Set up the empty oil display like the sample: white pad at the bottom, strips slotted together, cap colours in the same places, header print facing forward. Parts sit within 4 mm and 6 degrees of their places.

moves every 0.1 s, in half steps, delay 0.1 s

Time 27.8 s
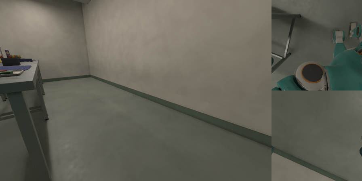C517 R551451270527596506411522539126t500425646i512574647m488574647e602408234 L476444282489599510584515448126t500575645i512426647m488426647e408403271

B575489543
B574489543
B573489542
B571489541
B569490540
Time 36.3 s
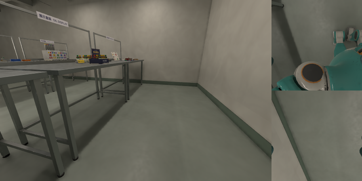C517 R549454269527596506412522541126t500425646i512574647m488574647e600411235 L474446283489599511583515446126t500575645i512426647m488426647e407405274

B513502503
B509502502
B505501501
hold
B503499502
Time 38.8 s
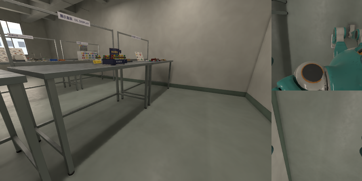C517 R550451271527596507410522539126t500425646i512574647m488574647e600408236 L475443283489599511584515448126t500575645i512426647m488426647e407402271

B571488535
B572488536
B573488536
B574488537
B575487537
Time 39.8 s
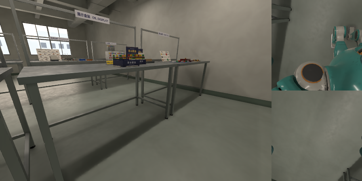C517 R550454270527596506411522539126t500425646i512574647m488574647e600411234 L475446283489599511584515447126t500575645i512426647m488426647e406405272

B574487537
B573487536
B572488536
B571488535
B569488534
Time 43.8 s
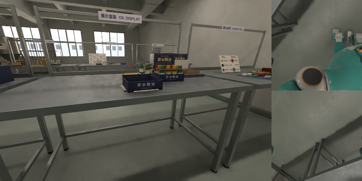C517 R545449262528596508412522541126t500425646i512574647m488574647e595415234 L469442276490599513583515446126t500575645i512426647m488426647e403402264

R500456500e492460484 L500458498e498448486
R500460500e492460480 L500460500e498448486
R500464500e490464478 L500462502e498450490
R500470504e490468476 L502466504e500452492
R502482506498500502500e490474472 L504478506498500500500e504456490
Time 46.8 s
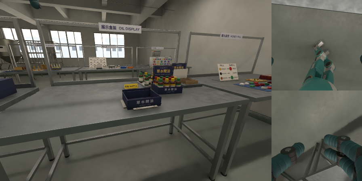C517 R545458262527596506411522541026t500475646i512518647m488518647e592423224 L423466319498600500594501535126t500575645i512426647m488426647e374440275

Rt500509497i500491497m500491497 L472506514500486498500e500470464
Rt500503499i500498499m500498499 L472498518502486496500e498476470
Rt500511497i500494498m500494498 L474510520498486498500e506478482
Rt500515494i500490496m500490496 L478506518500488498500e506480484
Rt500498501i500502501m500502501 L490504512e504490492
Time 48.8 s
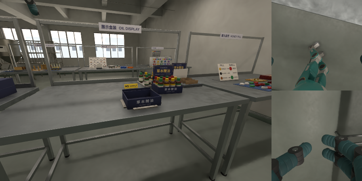C517 R590469273503599516475485596014t500484645i512515647m488515647e613437202 L416467325500600500589500546126t500575645i512426647m488426647e375429266

R694552452518588510500
R691550428516586504500
R683546408514582500500
R669540394510574496500
R649534385508568494500
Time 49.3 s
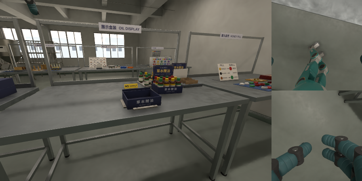C517 R641482255513596524551472581014t500484645i512515647m488515647e619446173 L416467324500600500589500546126t500575645i512426647m488426647e375429265

R625526387506560492500
R603518393506550490500
R579512409504538492500
R555506431502528494500
R530502458500518496500
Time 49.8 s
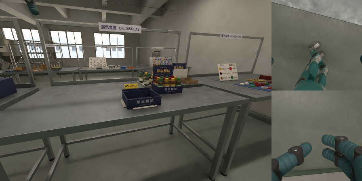C517 R670487227530594519580465548014t500484645i512515647m488515647e615446154 L416467324500600500589500546126t500575645i512426647m488426647e375429266

R512500484
hold
hold
R498500500
hold
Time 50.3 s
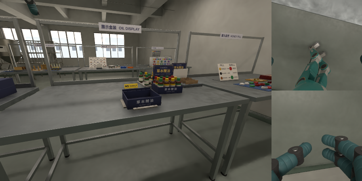C517 R672487223532593517582464544014t500484645i512515647m488515647e614446152 L416467324500600500589500546126t500575645i512426647m488426647e375429265

R500500500 B501499501
B503497504
B505495508
B507492512
B510489515
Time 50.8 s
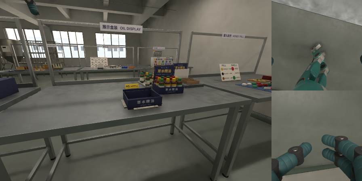C517 R673487224532593517582463544014t500484645i512515647m488515647e614446152 L416467324500600500588500547126t500575645i512426647m488426647e375429266

B512487518
B514485522
B516482525
B518480529
B520478531
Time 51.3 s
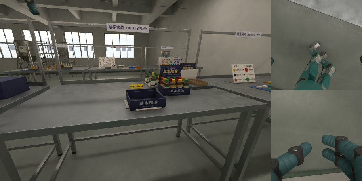C517 R673485224532593517582464544014t500484645i512515647m488515647e613444150 L417465324500600500589500546126t500575645i512426647m488426647e376428266

B523476534
B525474537
B526473540
B527471543
B529469545
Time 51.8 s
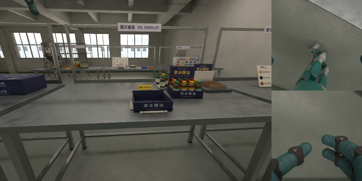C517 R674494225532593518582464545014t500484645i512515647m488515647e614453150 L417474322500600500588500548126t500575645i512426647m488426647e376436264

B531468547
B533467549
B534465550
B534464552
B535464554
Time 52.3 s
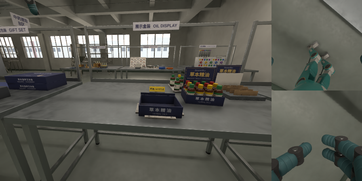C518 R675489226532593518582464545014t500484645i512515647m488515647e614447151 L418469324500600500588500548126t500575645i512426647m488426647e376431266

B536463555
B537462555
B538461556
B538461557
B538461557
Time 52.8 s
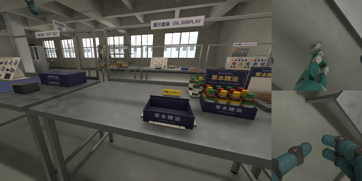C517 R675490230532593518582464545014t500484645i512515647m488515647e614448154 L418469327500600500588500548126t500575645i512426647m488426647e376432270

B538462557
B538462557
B537462557
B537462556
B536462555
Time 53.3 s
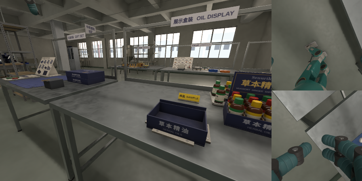C517 R674490228532593518582464545014t500484645i512515647m488515647e613449152 L416470325500600500588500548126t500575645i512426647m488426647e374432267

B536463554
B535464553
B534465551
B532466549
B531468547
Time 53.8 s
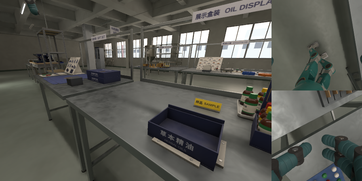C517 R674490226532593518582464545014t500484645i512515647m488515647e613449151 L417470324500600500588500547126t500575645i512426647m488426647e375432266

B530469546
B529470543
B527472541
B525474538
B522476535
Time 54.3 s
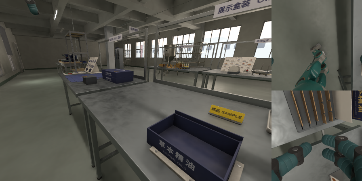C517 R675491227532593517582464544014t500484645i512515647m488515647e614450153 L418471326500600500588500547126t500575645i512426647m488426647e376433268

B520477532
B519479529
B517482526
B515484523
B513487520
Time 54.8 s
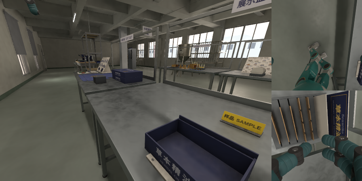C517 R673488222532593517582464544014t500484645i512515647m488515647e613446149 L417467322500600500588500547126t500575645i512426647m488426647e374430264

B510489516
B508491513
B506493509
B503496505
hold
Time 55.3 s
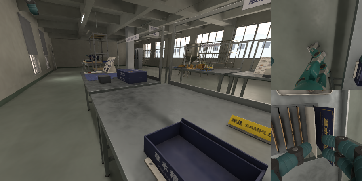C517 R674491227532593517582464544014t500484645i512515647m488515647e615449155 L418470327500600500588500547126t500575645i512426647m488426647e376433268

hold
hold
hold
hold
E497501
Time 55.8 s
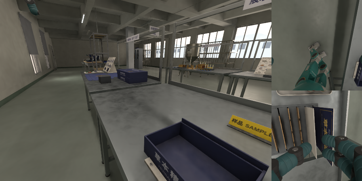C517 R674491226532593517582464544014t500484645i512515647m488515647e616449155 L418470327500600500588500547126t500575645i512426647m488426647e376433268

E479509
E451521
E426532
E417535
E431529
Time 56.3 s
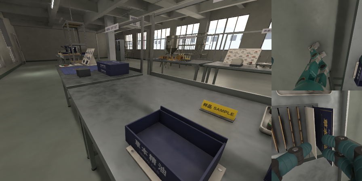C521 R672487247529593522574464556014t500484645i512515647m488515647e626445167 L404467308500600500580500559126t500575645i512426647m488426647e372429243

hold
hold
hold
hold
hold
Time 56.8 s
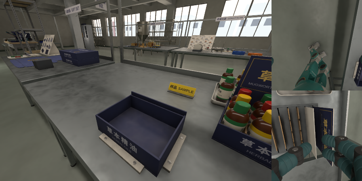C527 R661484290523593528559464572014t500484645i512515647m488515647e635442201 L386464285500600500564500577126t500575645i512426647m488426647e370426215

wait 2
R504522502
R508548504
R512568508
R514574510
R512566508
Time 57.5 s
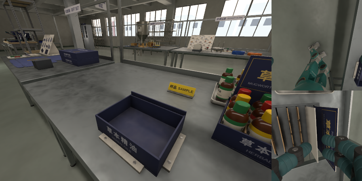C527 R662493291523593528559464572014t500484645i512515647m488515647e635444202 L386464285500600500564500577126t500575645i512426647m488426647e370426214

R508550504
R504528502
hold
hold
hold
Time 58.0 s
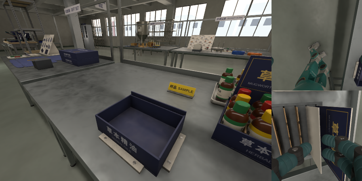C527 R664504292523593528559463572014t500484645i512515647m488515647e635445203 L386464285500600500564500577126t500575645i512426647m488426647e370426214

R516518498
R534540494
R546556490
R550560490
R540556494
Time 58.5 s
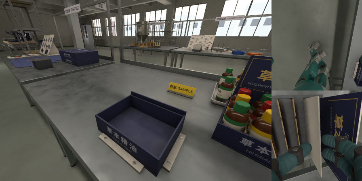C527 R672512291523593528559464572014t500484645i512515647m488515647e636447204 L386464285500600500564500577126t500575645i512426647m488426647e370426214

R526548502
R516542508
R510536510500500500500
R506524506
hold
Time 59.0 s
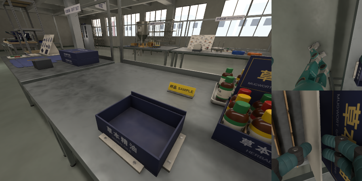C527 R678524292523593528559464572014t500484645i512515647m488515647e637452209 L386464285500600500564500577126t500575645i512426647m488426647e370426214

hold
Rt500504500i500495500m500495500
hold
Rt500504500i500494500m500494500
Rt500504500i500494500m500494500
Rt500504500i500494500m500494500
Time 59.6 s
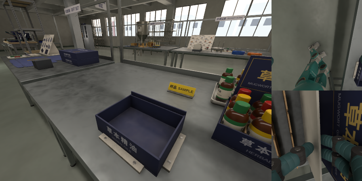C527 R678525292523593528559463572006t500487645i512511647m488511647e637452209 L386464285500600500564500577126t500575645i512426647m488426647e370426214

Rt500504501i500495500m500495500
Rt500501500i500498499m500498499
Rt500504498i500496498m500496498
Rt500507496i500494497m500494497
Rt500508496i500493497m500493497
hold
R500496500t500508497i500492497m500492497
R500480500
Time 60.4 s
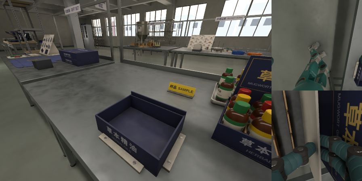C527 R678525292523593528559463572000t500491645i512507647m488507647e637452209 L386464285500600500564500577126t500575645i512426647m488426647e370426214

R500460502
R500446500
R496448500
R490440502
R478428504498500502500
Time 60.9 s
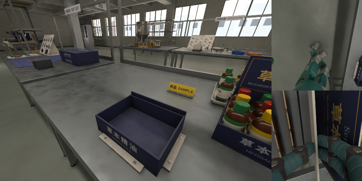C527 R678515292523593528559463572000t500490646i512506647m488506647e636450208 L386464285500600500564500577126t500575645i512426647m488426647e370426214

R464416504496500502500
R452410504494500502500
R434418506494500504500
R418432507494502506500
R406446507492500506500
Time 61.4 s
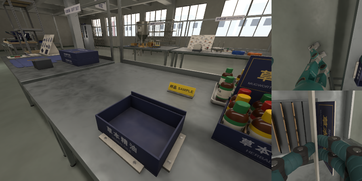C527 R666494293521594525560467573000t500490646i512506647m488506647e635446207 L386464285500600500564500577126t500575645i512426647m488426647e370426214

R402454507490500506500e496488522
R400456509490500506500e494488530
R400454509492500506500e492488534
R400460509490500506500
R402454509492500506500
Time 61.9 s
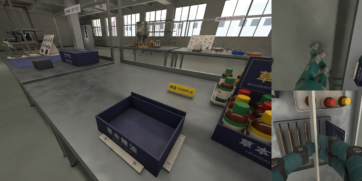C527 R640481295516597518561476575000t500490646i512506647m488506647e634444213 L386465285500600500564500577126t500575645i512426647m488426647e370427215

R402456507492500506500
R400458507492500506500
R396468507490500508500
R394480509490500508500
R394500509490500508500e474492554
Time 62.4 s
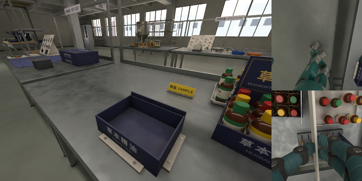C527 R613470297511599510562485577000t500490646i512506647m488506647e629441227 L386464285500600500564500577126t500575645i512426647m488426647e370427215

R396516507492500506500e474494550
R398530507492500506500t500509495i500494497m500494497e474502550
R398538507492500508500e474508550
R400544507490500508500
R400544507492500506500
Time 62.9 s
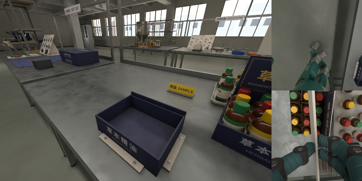C527 R585474300505600502563495578000t500491645i512506647m488506647e622440241 L386464285500600500564500577126t500575645i512426647m488426647e370426214

R400542507492500506500
R398544505492500508500
R400544505492500508500
R400542507492500508500
R402542507492500506500e444514552
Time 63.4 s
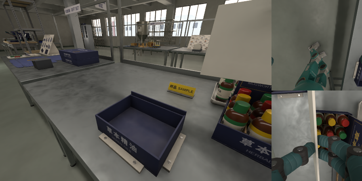C527 R558486301499600494563505578000t500491645i512506646m488506646e611445256 L386464285500600500564500577126t500575645i512426647m488426647e370426214

R400542507492500506500
R400542507492498506500
R400544507492498508500
R400542507492500508500
R402542507492500506500
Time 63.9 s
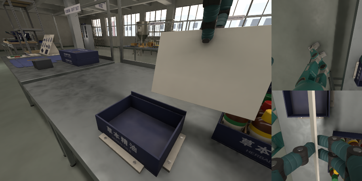C527 R531497304494599486561515577000t500491645i512506646m488506646e595451270 L386464285500600500564500577126t500575645i512426647m488426647e370426214

R406540505494500506500
R414538505494500506500
R430530506494500504500e442514518
R450522504496500504500
R474510502
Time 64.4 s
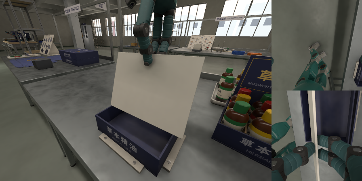C527 R507507305490597478561523576000t500491645i512506646m488506646e576457278 L386464285500600500564500577126t500575645i512426647m488426647e370426214

hold
hold
hold
R498512508
R498524516500500498500
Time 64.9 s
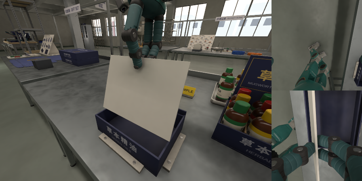C527 R504509306488597478560524576000t500491645i512506646m488506646e573458279 L386464285500600500564500577126t500575645i512426647m488426647e370426214

R498528514
R498520508
R496512506
R494508506498500500500
R496508504498500502500
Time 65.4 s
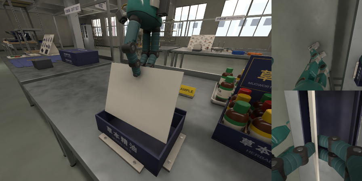C527 R503514309489597478561524576000t500491645i512506646m488506646e571461279 L386464285500600500564500577126t500575645i512426647m488426647e370426214

R498508502500500504500
R504510498502502506500
R508516494500502508500
R508520492498502508500
R508522496496502508500
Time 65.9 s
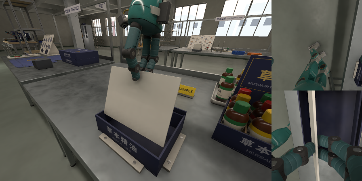C527 R503517309485596477560527575000t500491645i512506646m488506646e573463279 L386464285500600500564500577126t500575645i512426647m488426647e370426214

R506530500490502510500
R504536502486500512500
R504542504484500514500
R504542504484500512500
R504540506486500512500
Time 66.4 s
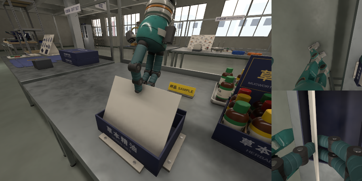C527 R504525308475592469558540571000t500491645i512506646m488506646e576472278 L386464285500600500564500577126t500575645i512426647m488426647e370426214

R506536510488500510500
R512534516490500508500
R514532520492500506500
R514532522494500506500
R512532518494500504500
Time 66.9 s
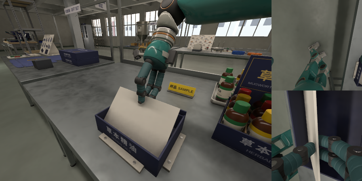C527 R507535312468585459554552566000t500491645i512506647m488506646e573480278 L386464285500600500564500577126t500575645i512426647m488426647e370426214

R508522510496500502500
R500508500t500506497i500495498m500495498
R496498494t500502499i500498499m500498499
R492496492t500499500i500501500m500501500
Rt500497501i500502500m500502500
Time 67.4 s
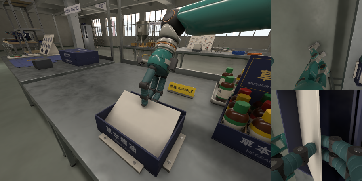C527 R509538314465583457552555565000t500491644i512508647m488508647e570483278 L386464285500600500564500577126t500575645i512426647m488426647e370426214

R496500496t500496501i500503500m500503500
Rt500495501i500504500m500503500
Rt500494501i500506500m500505500
Rt500497501
Rt500498500
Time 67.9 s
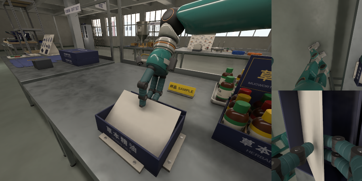C527 R508538313466583457553555565009t500486645i512512647m488512647e571483278 L386464285500600500564500577126t500575645i512426647m488426647e370426214

Ri500501500
hold
R504494504
R508490510
R510486514
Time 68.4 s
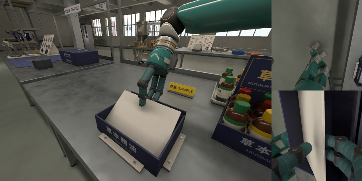C527 R508537314466583457553555565014t500484645i512515647m488515647e571482278 L386464285500600500564500577126t500575645i512426647m488426647e370426214

R508486512
R510476512
R510464510e498472504
R520454508
R534454504502500498500
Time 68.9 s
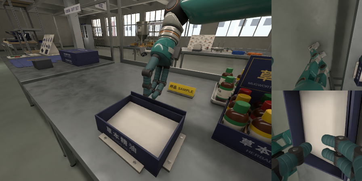C527 R511530317466583457552555565014t500484645i512515647m488515647e570478279 L386464285500600500564500577126t500575645i512426647m488426647e370426214

R558456496504500496500
R582454491506500494500
R598454487508500494500
R600454487508500494500
R600452487508500492500
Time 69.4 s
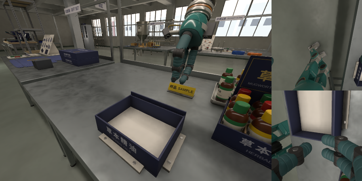C527 R531518315469587462555549568014t500484645i512515647m488515647e586471275 L386464285500600500564500577126t500575645i512426647m488426647e370426214

R602452487508500492500e572460462
R602452487508500492500
R602452487508500492500
R602454487508500494500
R602454487508500494500
